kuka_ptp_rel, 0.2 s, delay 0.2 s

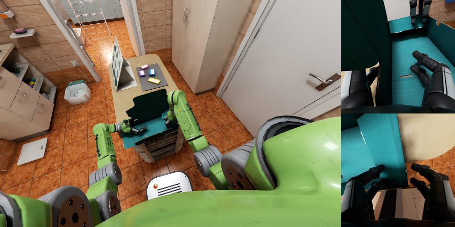R joints -10 -27 74 60 131 136 -130, 446 -127 924, 0 3 -100, -2 -100 -3, 56, tips 18 -36 147, 18 36 146, -18 36 147, -18 -36 147. L joints 16 -1 34 47 108 -114 14, 512 76 897, 14 -93 -33, -98 -8 -21, 60, tips 18 38 147, 18 -38 146, -18 -38 147, -18 38 146. Torso joints 771. Base. Head -14 57. Camera 97 -16 1605, 53 -13 -84, -24 -97 0

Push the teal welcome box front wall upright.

R: GRIP(54.2)
R: SET_thumb({thumb_x 0.9, thumb_y 0.8, thumb_z -0.1})
L: GRIP(45.1)
